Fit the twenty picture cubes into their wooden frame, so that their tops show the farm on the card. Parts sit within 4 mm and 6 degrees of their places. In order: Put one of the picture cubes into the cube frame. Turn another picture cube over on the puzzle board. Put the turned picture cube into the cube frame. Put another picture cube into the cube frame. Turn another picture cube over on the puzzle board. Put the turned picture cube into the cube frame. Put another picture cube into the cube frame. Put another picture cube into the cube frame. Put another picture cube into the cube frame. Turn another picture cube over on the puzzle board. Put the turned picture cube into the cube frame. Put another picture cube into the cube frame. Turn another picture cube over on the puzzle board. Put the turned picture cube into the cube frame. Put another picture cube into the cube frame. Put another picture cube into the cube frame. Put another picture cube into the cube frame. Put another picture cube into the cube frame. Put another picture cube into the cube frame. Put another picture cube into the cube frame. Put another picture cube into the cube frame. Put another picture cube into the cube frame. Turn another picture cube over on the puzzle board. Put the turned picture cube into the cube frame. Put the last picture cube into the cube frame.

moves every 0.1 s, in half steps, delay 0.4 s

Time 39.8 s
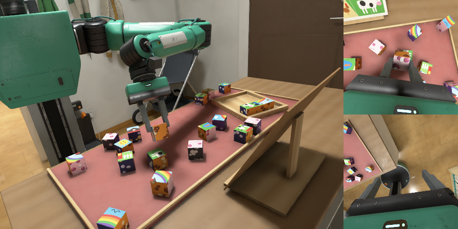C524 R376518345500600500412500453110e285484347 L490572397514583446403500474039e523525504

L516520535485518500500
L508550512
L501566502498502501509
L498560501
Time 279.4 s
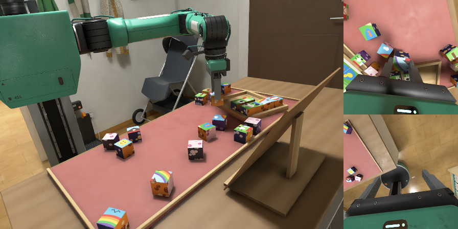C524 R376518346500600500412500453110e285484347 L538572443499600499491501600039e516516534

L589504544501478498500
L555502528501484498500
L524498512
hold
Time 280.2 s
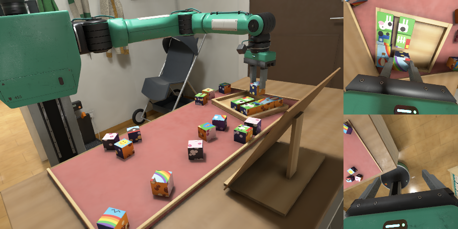C524 R376518345500600500412500453110e285484347 L574575462500600500460500592039e516517534

L496536501
L496546501
L496546501
L493534498
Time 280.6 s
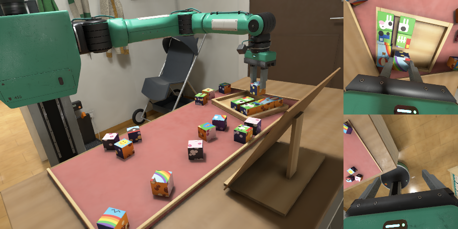C524 R376518345500600500412500453110e285484347 L574575462500600500460500592039e516517534

L488520495
L490508494
L493504498500500500510
L496502499498500501507
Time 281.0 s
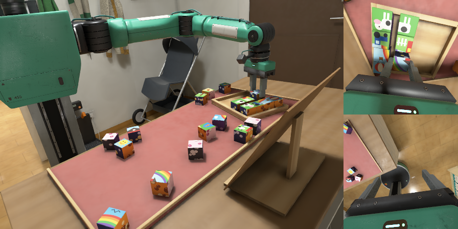C524 R376518345500600500412500453110e285484347 L574585462500600500460499592039e516518533

hold
L498498501500500500500
hold
hold
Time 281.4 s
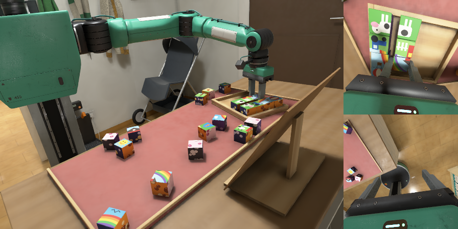C524 R376518346500600500412500453110e285484347 L573587461500600500460500592049e516518533

hold
hold
hold
L496498501
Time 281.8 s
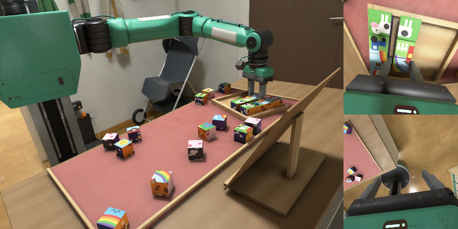C524 R376518345500600500412500453110e285484347 L573588461499600500460500592046e517518533

L494496500
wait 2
L498498501
hold
L498484501
L498456501
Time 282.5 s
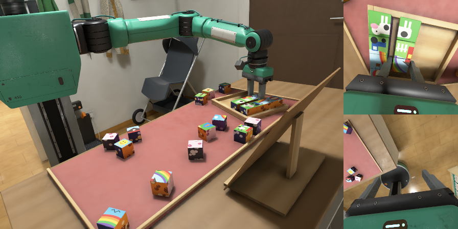C524 R376518345500600500412500453110e285484347 L573588461499600500460500592046e516518533

L493442491500496500500
L487448477499492498500
L477466446499484498508
L466478414500472500500
L458486391500464500500
L454492386501462498500
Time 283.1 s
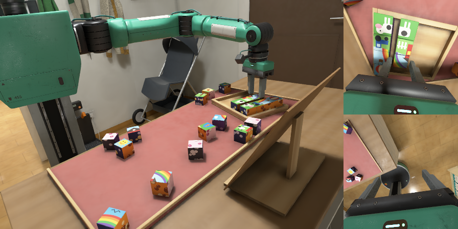C524 R376518346500600500412500453110e285484347 L572580460500600500459500591046e517517533

L452498387499464498500
L452504387499464498500e518500408
L459510403500468500500
L470512429498476501500
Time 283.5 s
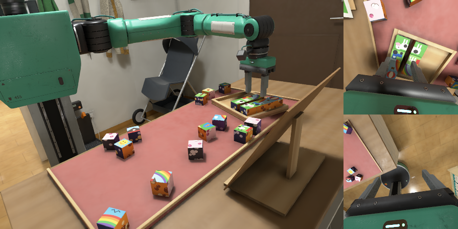C524 R376518345500600500412500453110e285484347 L564576438500600500438500579054e521518520

L484510463498486501500
L492502488
hold
hold
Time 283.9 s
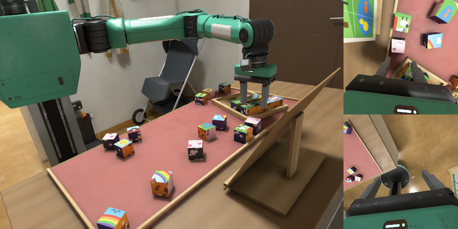C524 R376518345500600500412500453110e285484347 L557578418500600500422500563054e523518504

L498498501
L498508499
L497528497
L497540497
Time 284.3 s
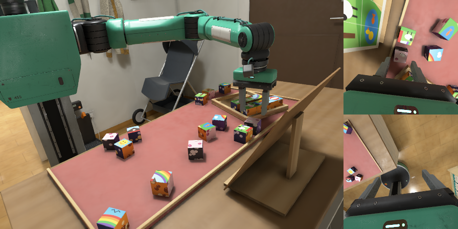C524 R376518346500600500412500453110e285484347 L556579416500600500421500561054e524519503

L498542499
L496532501
L496520501
L496508501500500500481
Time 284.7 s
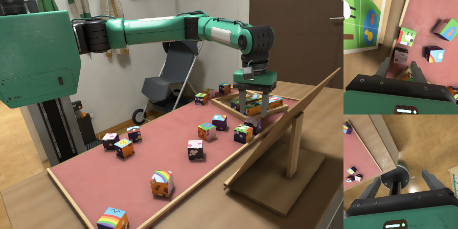C524 R376518345500600500412500453110e285484347 L556584415500600500421500561054e524520502

hold
hold
hold
L498488501
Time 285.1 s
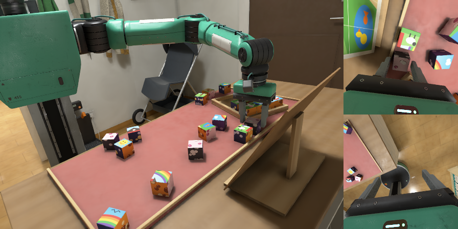C524 R376518345500600500412500453110e285484347 L556589415500600500421500561052e523522501

L498468501
L498448501
L498432501
L493436504501492498500
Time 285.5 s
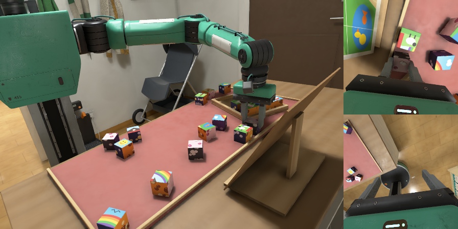C524 R376518345500600500412500453110e285484347 L556588415500600500421500561039e523522501

L484452511505478495500e501482502
L470472525512454492500e501486504
L453482540520428490500e500492506
L439488550526410491500e501496502
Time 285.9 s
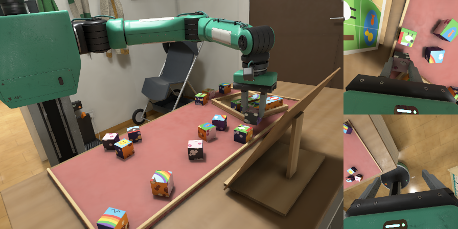C524 R376518345500600500412500453110e285484347 L556577415500600500420500559039e524519503

L433490551530404496500
L429494553530404502500
L427496551529404507500
L424498550528402511500
